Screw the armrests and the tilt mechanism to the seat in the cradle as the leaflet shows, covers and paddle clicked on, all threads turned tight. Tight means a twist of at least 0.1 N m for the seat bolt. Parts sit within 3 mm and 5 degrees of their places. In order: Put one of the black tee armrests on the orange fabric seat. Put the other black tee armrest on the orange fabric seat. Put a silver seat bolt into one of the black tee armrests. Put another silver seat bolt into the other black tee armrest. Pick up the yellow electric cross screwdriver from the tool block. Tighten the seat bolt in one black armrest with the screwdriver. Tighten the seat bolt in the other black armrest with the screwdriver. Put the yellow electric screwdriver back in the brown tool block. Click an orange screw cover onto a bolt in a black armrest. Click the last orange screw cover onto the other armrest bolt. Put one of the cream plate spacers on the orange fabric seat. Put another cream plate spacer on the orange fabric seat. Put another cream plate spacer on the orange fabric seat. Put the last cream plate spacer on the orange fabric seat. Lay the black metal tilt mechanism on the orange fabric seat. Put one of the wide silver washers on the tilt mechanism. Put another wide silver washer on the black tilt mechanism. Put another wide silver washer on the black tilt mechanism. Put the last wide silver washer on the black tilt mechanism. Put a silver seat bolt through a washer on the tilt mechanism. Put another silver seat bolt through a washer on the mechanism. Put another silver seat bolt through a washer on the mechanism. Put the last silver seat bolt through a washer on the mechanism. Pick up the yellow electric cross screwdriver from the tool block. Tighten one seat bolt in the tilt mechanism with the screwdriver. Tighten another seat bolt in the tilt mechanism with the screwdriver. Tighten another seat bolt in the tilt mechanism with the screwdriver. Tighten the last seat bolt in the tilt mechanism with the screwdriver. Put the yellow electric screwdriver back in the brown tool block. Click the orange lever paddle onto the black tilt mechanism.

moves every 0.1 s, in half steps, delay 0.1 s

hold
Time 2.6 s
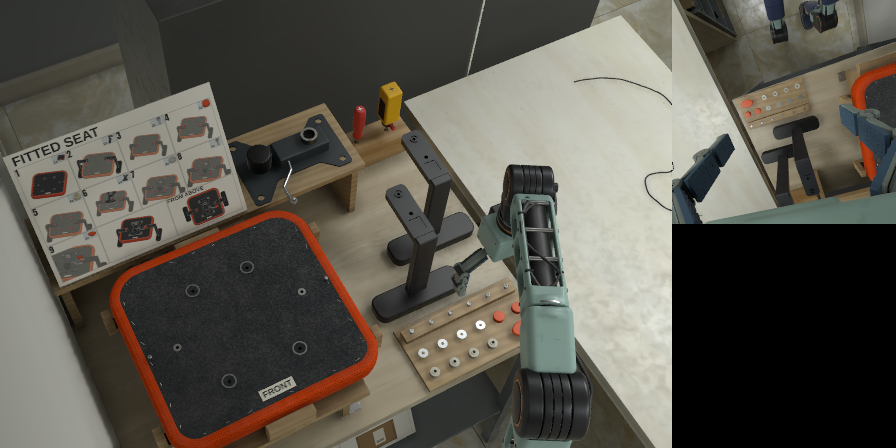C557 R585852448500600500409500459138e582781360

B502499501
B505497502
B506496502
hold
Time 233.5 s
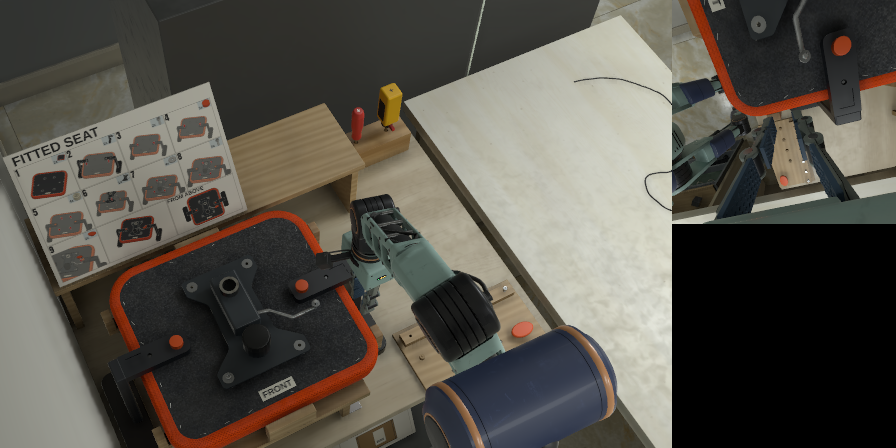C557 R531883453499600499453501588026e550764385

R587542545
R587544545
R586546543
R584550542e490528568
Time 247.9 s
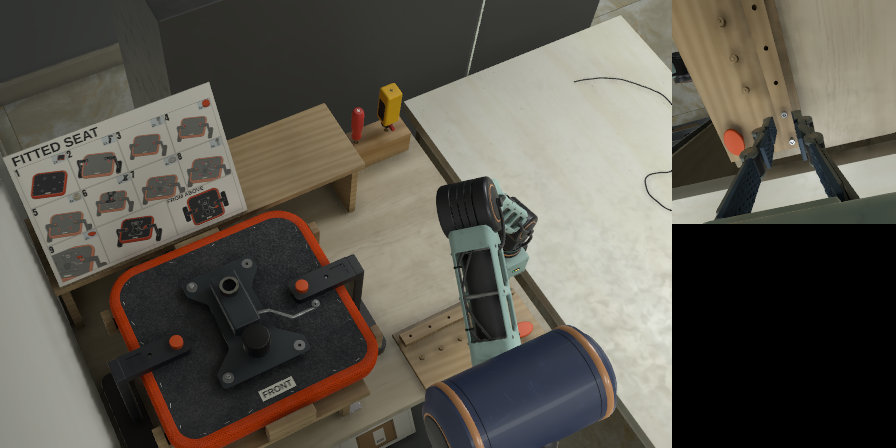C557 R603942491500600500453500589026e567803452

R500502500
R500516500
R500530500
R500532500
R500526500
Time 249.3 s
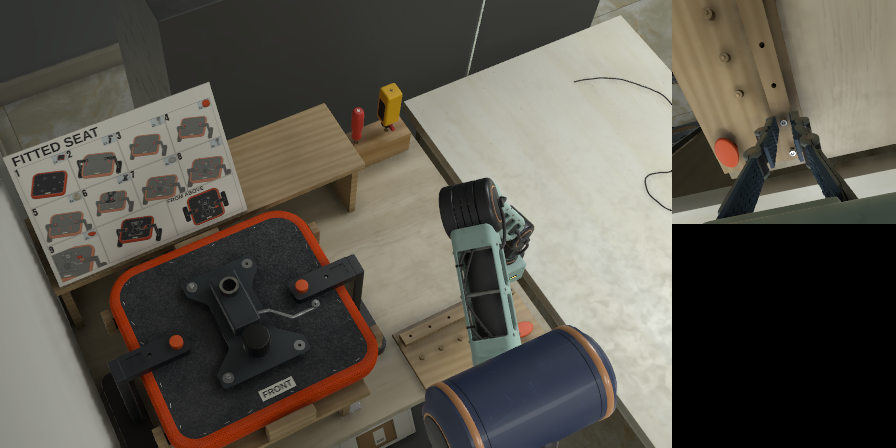C557 R603950492500600500453500589013e569808455

hold
hold
hold
hold
R500486500
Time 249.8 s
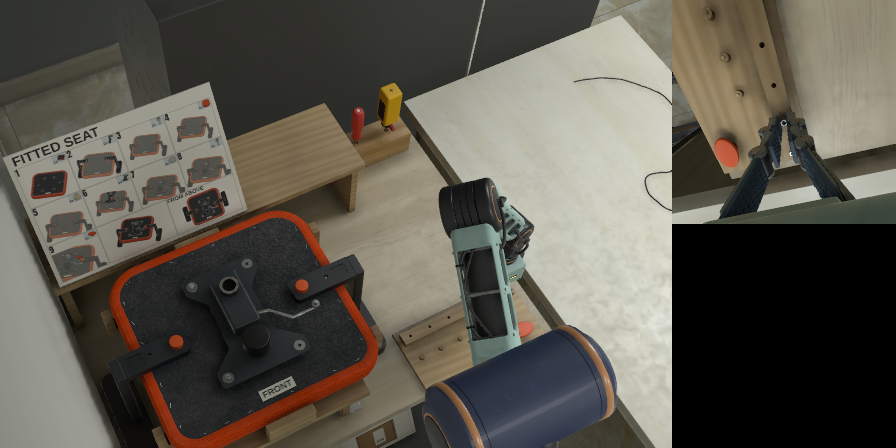C557 R603950492500600500453500589010e568808455

R498470499
R493454497
R485444491e473462472
R468432483
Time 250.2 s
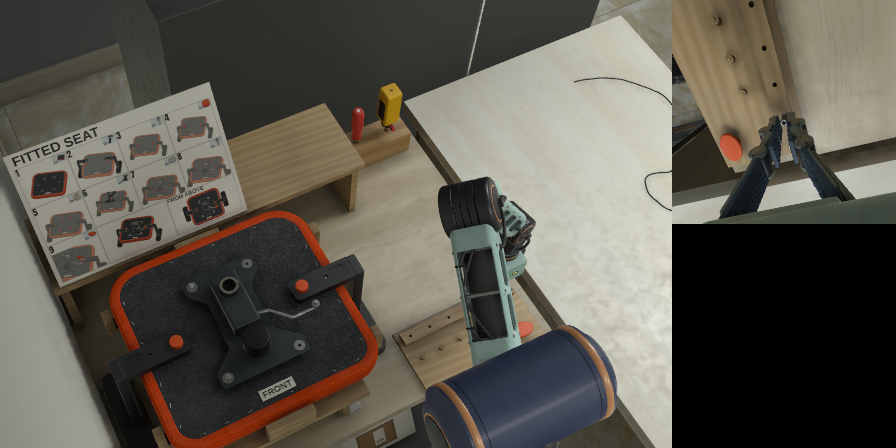C557 R602944491500600500453500588009e567804453

R449422476
R439424469
R432430466
R427434463
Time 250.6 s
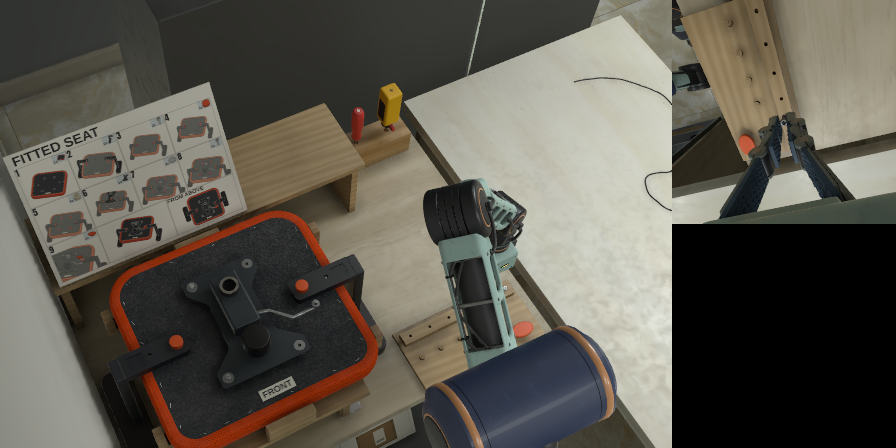C557 R592928486500600501453499589009e559791441

R425436462
R423440462
R421444461
R419446460e469464421
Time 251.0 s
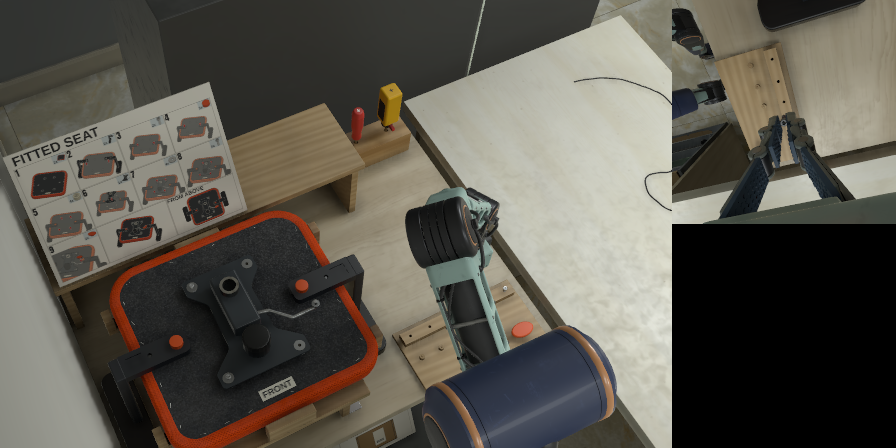C557 R576914478500600500453500588009e550779424

R418446457e473468421
R418450459
R416450458
R418452459
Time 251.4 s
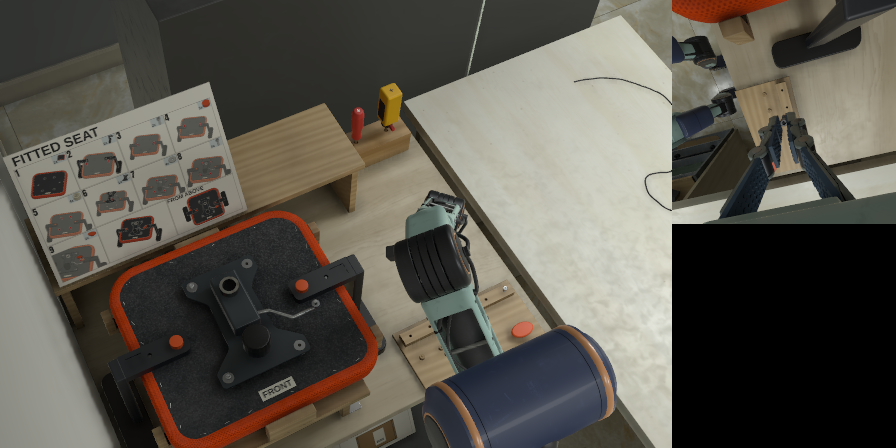C557 R558902468500600500453500588009e545772406

R418456457
R414456457
R413456455
R412460456
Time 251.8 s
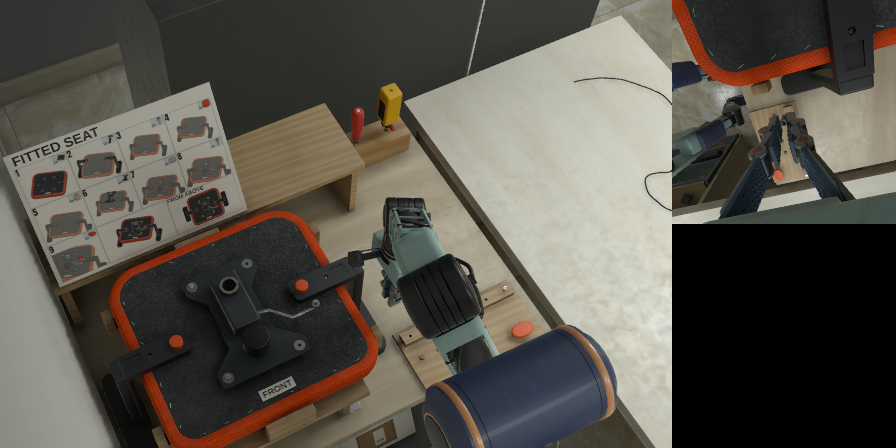C557 R540892459500600500453500588009e546767391

R410462456
R413466455e497498459
R413468455e491502463
R411476454
